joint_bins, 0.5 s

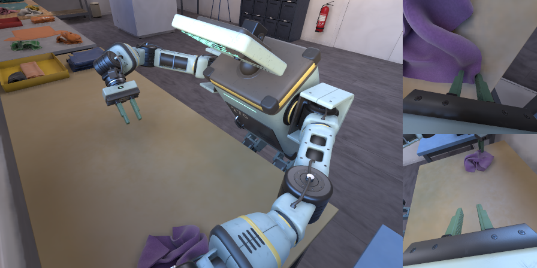R joints 137 51 -86 96 -48 67 -47, 546 -141 190, 1 74 -67, 100 -1 1, 32. L joints 126 31 -90 35 -86 89 -164, 698 391 15, 2 -7 -100, -20 98 -7, 28. Torso joints 277. Base. Camera 750 516 626, -48 -63 -61, -80 60 0

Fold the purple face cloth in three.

128 128 128 128 128 128 128 73 132 119 118 130 116 132 139 36 128 128 128 128
